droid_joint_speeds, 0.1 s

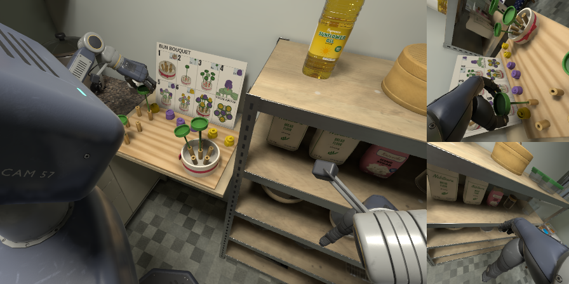R joints 71 93 -51 121 81 -94 61, 422 -240 285, 9 14 -99, 98 -18 7, 96, tips 15 -12 123, 21 106 124, 4 106 125, -13 107 122, -28 104 102. L joints 93 75 -56 72 97 -87 -85, 412 578 183, 33 26 -91, -62 79 0, 50, tips 15 -14 125, 24 -80 126, 6 -79 126, -10 -40 59, -21 -40 54. Torso joints 620. Base. Camera 97 -196 699, 47 50 -72, 75 -66 3

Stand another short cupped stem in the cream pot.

[0.00, 0.00, 0.00, 0.00, 0.00, 0.00, 0.00, 0.00, 0.000, 0.000, 0.000, 0.000, 0.000, 0.000, 0.000, 0.000, 0.000, 0.000, 0.000, 0.000, 0.000, 0.000, 0.000, -0.03, 0.13, 0.09, -0.01, 0.05, -0.09, 0.10, 0.63, 0.000, 0.000, 0.000, 0.000, 0.000, 0.000, 0.000, 0.000, 0.000, 0.000, 0.000, 0.000, -0.005, -0.011, -0.012, 0.000, 0.000, 0.000, 0.00]
